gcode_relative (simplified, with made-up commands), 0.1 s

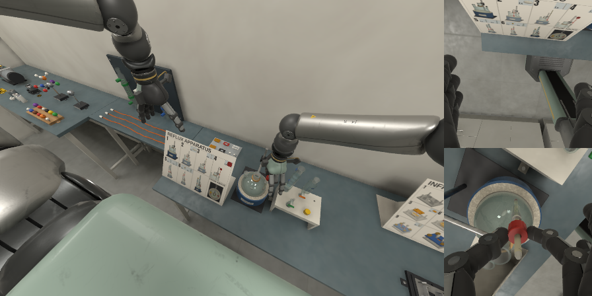R 513 -17 225, -3 -1 -100, -84 -55 3, 17, tips 0 -18 144, 23 77 145, 0 16 146, -23 77 145. L 399 394 488, 0 0 -100, 0 -100 0, 126, tips 0 76 145, 23 -74 147, 0 -74 147, -23 -74 147. Base. Camera 125 35 829, 57 27 -77, 43 -90 0

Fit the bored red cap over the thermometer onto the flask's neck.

T1 G91 G1 X0.8 Y-0.3 Z-4.4 A0.0 B-0.1 C2.8 S2.3
